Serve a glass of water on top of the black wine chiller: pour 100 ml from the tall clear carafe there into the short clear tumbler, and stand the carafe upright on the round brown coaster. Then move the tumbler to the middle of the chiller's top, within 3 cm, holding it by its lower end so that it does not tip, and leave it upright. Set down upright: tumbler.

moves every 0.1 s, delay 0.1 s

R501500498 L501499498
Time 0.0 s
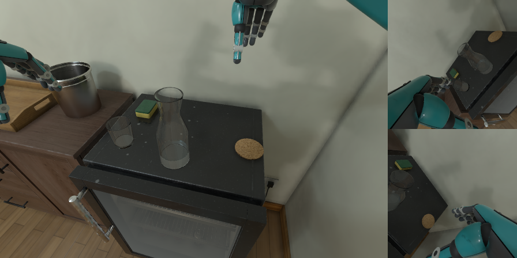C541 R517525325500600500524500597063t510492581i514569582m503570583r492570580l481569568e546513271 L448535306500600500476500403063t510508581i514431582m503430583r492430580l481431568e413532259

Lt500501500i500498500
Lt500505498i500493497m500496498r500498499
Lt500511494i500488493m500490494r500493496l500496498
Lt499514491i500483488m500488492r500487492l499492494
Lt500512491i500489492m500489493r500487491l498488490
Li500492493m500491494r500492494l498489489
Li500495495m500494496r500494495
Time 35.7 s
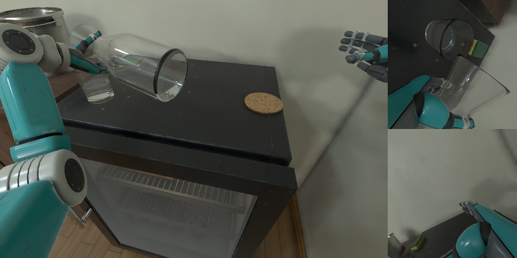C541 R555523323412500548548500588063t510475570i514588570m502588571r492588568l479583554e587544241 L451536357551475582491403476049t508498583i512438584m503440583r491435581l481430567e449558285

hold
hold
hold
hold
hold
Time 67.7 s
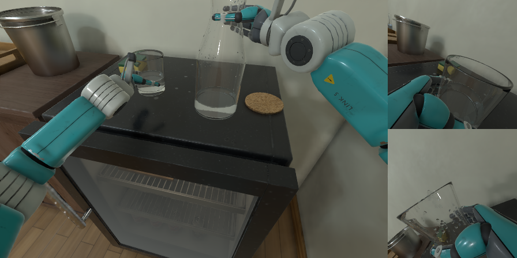C541 R513517344408500540540500592046t509503582i513558582m502558583r491563580l481569567e560538268 L471556361565534568573498431063t508508581i513428581m503430583r491431581l482436570e436558279

R530499509500515499500
R533499511500517499500
R534499512500518500500
R534499512500517500500 Lt503471502i500509503
R531500511500515499500
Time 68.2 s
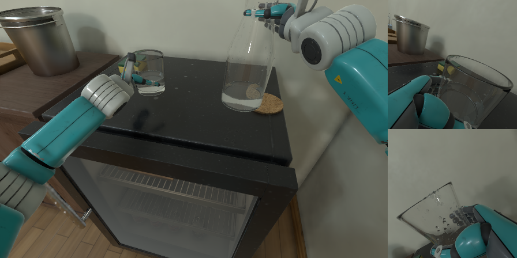C541 R529517351422501562562500578046t509503582i513558582m502558583r491563580l481570567e560539268 L471556361565534568573498431063t508508581i513428581m503430583r491431581l482436570e436558279

R528501509500514499500
R524503507500511500500
R519504504500508500500t506543486i500472494
R514505502500506500500
R509506500500504500500
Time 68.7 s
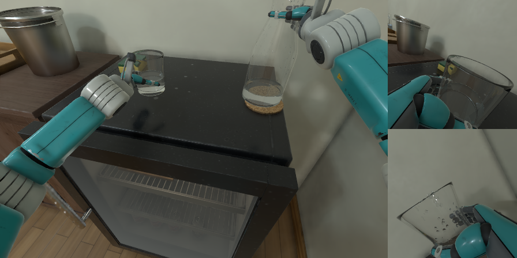C541 R544519359439502579579499561046t509503582i513558582m502558583r491563580l481570567e557537269 L471556361565534568573498431063t509508581i513428581m503431583r491432581l482436570e436558278

R504506498
R501504496
R500503495
R500503495t504534493i500478497m500489498r501492500
Rt501512500i500492500m500496500r500497500
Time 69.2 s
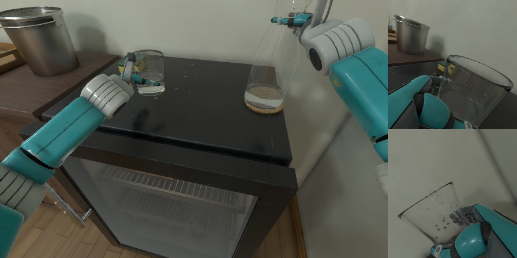C541 R546522360441502580580499559046t510503582i513558582m502558583r491563580l481569567e557538269 L471556361565534568573498431063t509508581i513428581m503431583r491432581l482436570e436558278

Rt499499500i500501500m500501500r500501500l500501499
Rt500498500i500503500m500503500r500503500l500504498
Rt500497500i500505500m500505500r500505500l500506496
Rt500489497i500515497m500517496r500514496l499510491
Rt500483493i501516495m500516495l499508492 Lt503470502m500516500
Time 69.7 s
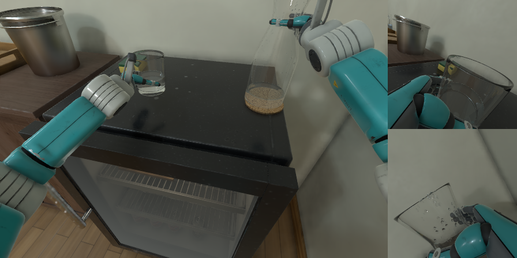C541 R547522360441502580580499559057t509496582i513563583m502564583r492567580l481575563e557538270 L471556361565534568572498431063t509508581i513428581m503431583r491432581l482436570e437558279

Rt500486494
Rt500495497
Rt500501500i500501499l501498502
Rt500503501l501496504
Rt501502501l501496504
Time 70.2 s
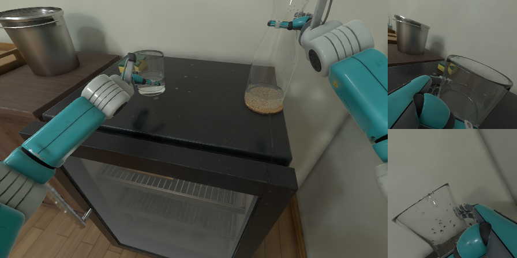C541 R546522360441502580580499559063t510483577i514577578m502578578r492578576l481579559e557538270 L471556361565534568573498431063t509508581i513428581m502431583r491432581l482436570e436558279

Rl500498502
hold
Lt501470502r501506501
Rt499500500
hold
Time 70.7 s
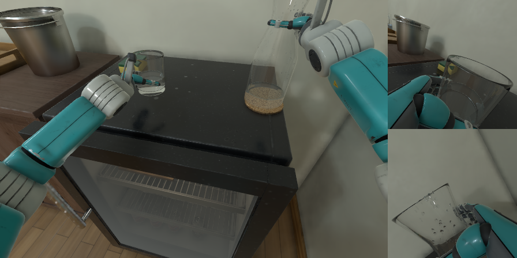C541 R546522360441502580580499559063t511485577i513577577m502578578r492578576l481576562e557538270 L471556361565534568573498431063t509508581i513428581m502431583r491432581l482436570e436558279

R500500495
R501500493
hold
Lt500469502
hold
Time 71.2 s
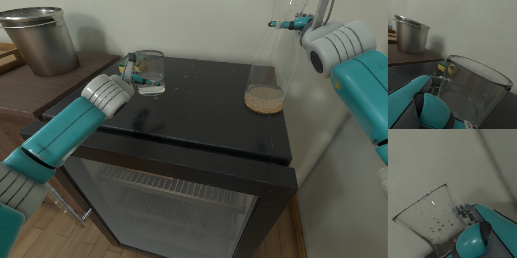C541 R547522360441502580580500559063t510485577i513577577m502578578r492578576l481576562e558539269 L471556361565534568573498431063t509508581i513428581m502431583r491432581l482436570e436558279

hold
R502499494t500496498i500505497m500505497r500505496l500503497
R504499491t499494497i500506496m500506496r500506496l499505495 L501498498
R508499486t500493495i500507495m500507495r500507495 L503499500501500500500
R512499481l499504496 L506500503501499500500t503469502
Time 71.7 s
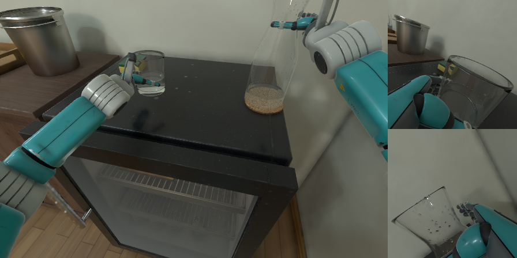C541 R548522358441502581581499559063t509480575i514582574m502583575r491583573l481579559e559540269 L471556361565534568573498431063t507508581i513428581m502430583r491432581l482436570e437558279

R516499476500498500500t501497496i500503497m500503497r500503497l499503497 L511501508
R520499473500496501500t501497497i500503498m500503498r500503498l499503497 L516502513501498500500
R523499471501495501500r500502498 L519503516502498500500
R524498471501494501500t500499499 L521504518502498500500
R523498473500494501500 L520505517501498500500
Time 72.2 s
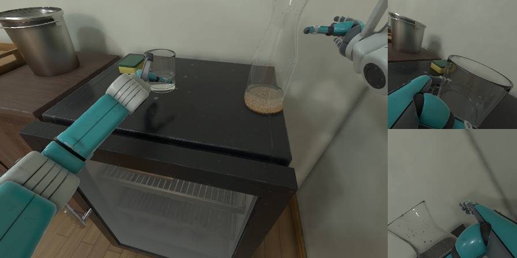C541 R557522347437501578578500563063t510475570i514587570m502588571r491588569l479583554e573544260 L477557368564533570574500433063t508508581i513428581m502430583r491432581l482436570e446559284

R520498476500494501500 L518505514501498500500
R513499482501496500500 L514507510
R508499488501498500500 L509508507
L505507503
R499499497500499500500 L502505500
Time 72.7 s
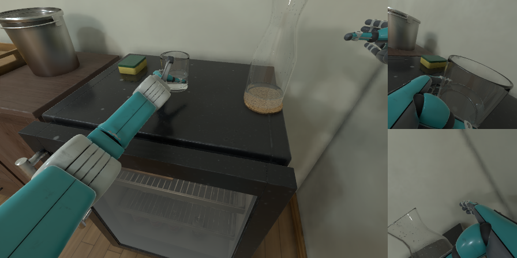C541 R566521337431500572572500569063t510475570i514588570m502588571r491588568l479583554e582543249 L486562377562532572576501435063t508508581i513428581m502430583r491432581l482436570e461555288

L500504498
L500502496t501477503i500507502m501512500r501505501
Lt500492502i500502501m500504501r500501500
Lt499501499i500499499m499499499r500499499l500499500
Lt499503498i499497498m499497498r500497498l500497499
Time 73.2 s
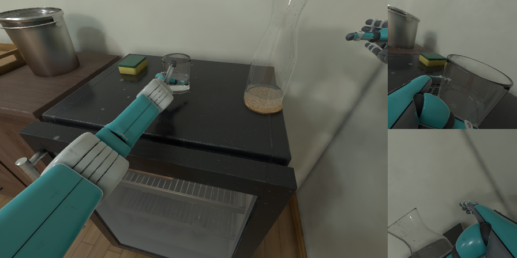C541 R566521337430500572572500570063t510475570i514588570m502588571r491588568l479583554e582542249 L487564378562532572576501435063t509508581i514426580m502429583r491431581l482436570e464554289

Lt499505497i499496497m499495497r500495498l500496498
Lt500511494i500486490m500486491r500484491l498483486
Lt501513491i501485487m501487491
Lt503509494i501489491
Lt502504496i501499498r500496496
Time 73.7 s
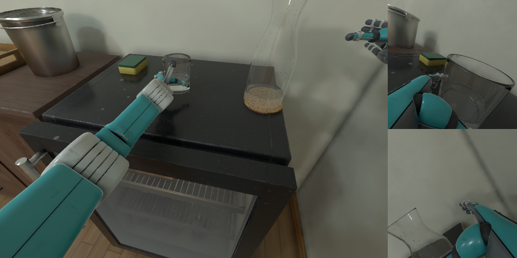C541 R566521337430500572572500570063t510475570i514588570m502588571r491588568l479583554e582542249 L487564378562532572576501435063t509522573i513413571m502416574r491416572l480421559e464554289

hold
Li500503502l500498497
hold
Lt499500500
hold
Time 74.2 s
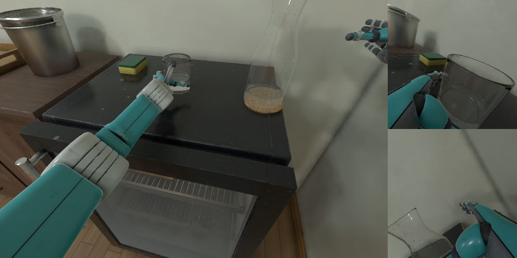C541 R566521337430500572572500570063t510475570i514588570m502588571r491588568l479583554e582542249 L487564378562532572576501435063t511524571i514414571m502414573r491413569l480419557e464554289

hold
L497497495t500501499i500499499m500499499r500499499l499498497
L494494492i500498498m500498498
L491491488i500498499
L488488484t500501499
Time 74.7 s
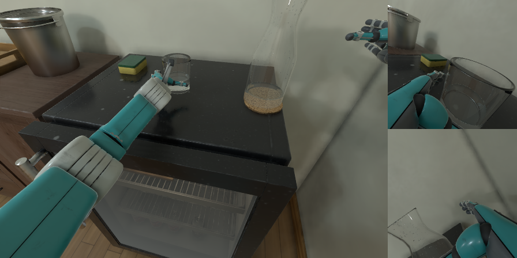C541 R566521337430500572572500570063t510475570i514588570m502588571r491588568l479583554e582542249 L485563376562532572576501435063t510524570i514413570m502412571r491413569l480419556e461556288

L485484481e473504494
L482479479
L481475477
L481472476
R499500498 L482472477
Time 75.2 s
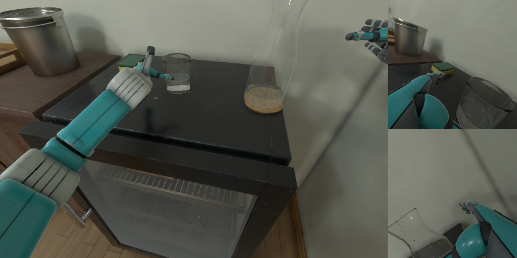C541 R566521337430500572572500570063t510475570i514588570m502588571r491588568l479583554e582542249 L477552366562532572576501435063t510525570i514412570m502412571r491412569l480418556e446558284

L485474480
L489480485
L493487490
L496493494
hold
